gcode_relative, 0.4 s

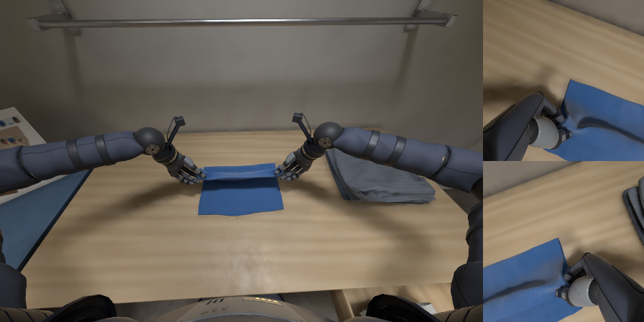R 494 -138 910, -22 70 -68, 58 -47 -67, 0, tips 15 41 125, 20 54 126, 4 49 125, -12 47 122, -28 49 109. L 480 147 909, -15 -71 -68, -53 -53 67, 0, tips 14 -37 125, 21 -49 125, 5 -48 125, -12 -47 122, -28 -49 109. Base. Head 0 49. Camera 128 0 1389, 66 0 -75, 0 -100 0

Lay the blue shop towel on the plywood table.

T1 G91 G1 X-28.2 Y-2.5 Z-22.9 A0.1 B3.4 C0.3 S0.0
T2 G91 G1 X-30.5 Y-2.1 Z-22.5 A-0.4 B3.4 C0.1 S0.0
